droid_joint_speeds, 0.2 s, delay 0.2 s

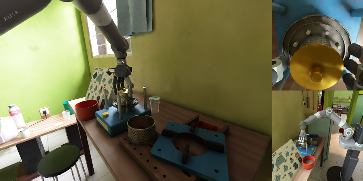R joints 13 49 38 80 -52 73 -71, 691 123 176, 0 0 -100, 15 99 0, 100, tips 0 -63 176, 30 60 178, 0 60 178, -30 60 178. Torso joints 925. Base. Camera 233 -449 400, 67 69 -28, 70 -71 -7

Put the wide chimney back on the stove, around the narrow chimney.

[0.00, -0.12, 0.02, -0.06, 0.03, 0.19, -0.13, 0.13, 0.000, -0.081, 0.000, 0.000, 0.073, 0.000, 0.000, 0.088, 0.000, 0.000, 0.068, 0.000, 0.000, 0.000, 0.000, 0.00]
